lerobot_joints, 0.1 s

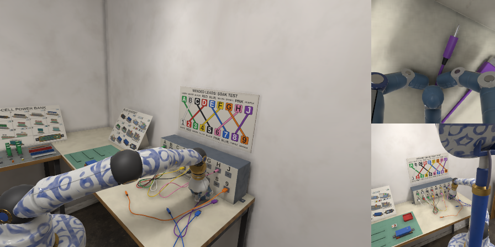R joints -130 -63 -120 68 -51 62 101, 661 -195 -1, 23 6 -97, -9 -99 -8, 18, tips 0 -15 132, 14 6 132, 18 -10 95. Torso joints 426. Base. Camera 30 -677 561, 70 67 -24, 70 -71 6
{"j1.pos": -130.0, "j2.pos": -63.3, "j3.pos": -119.9, "j4.pos": 68.2, "j5.pos": -50.7, "j6.pos": 62.1, "j7.pos": 101.0, "grip.pos": 12, "thumb_x.pos": 0.0, "thumb_y.pos": -15.0, "thumb_z.pos": 131.9, "index_x.pos": 14.0, "index_y.pos": 5.9, "index_z.pos": 131.8, "middle_x.pos": 17.6, "middle_y.pos": -10.3, "middle_z.pos": 95.2, "t1.pos": 425.7, "forward.pos": 0.0, "left.pos": 0.0, "turn_left.pos": 0.0}

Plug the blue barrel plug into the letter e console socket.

{"j1.pos": -126.2, "j2.pos": -61.6, "j3.pos": -119.1, "j4.pos": 73.6, "j5.pos": -50.6, "j6.pos": 60.4, "j7.pos": 100.6, "grip.pos": 13, "thumb_x.pos": 0.0, "thumb_y.pos": -15.5, "thumb_z.pos": 132.5, "index_x.pos": 13.2, "index_y.pos": 7.2, "index_z.pos": 132.4, "middle_x.pos": 17.7, "middle_y.pos": -10.4, "middle_z.pos": 95.0, "t1.pos": 425.6, "forward.pos": -0.1, "left.pos": 0.0, "turn_left.pos": 0.0}
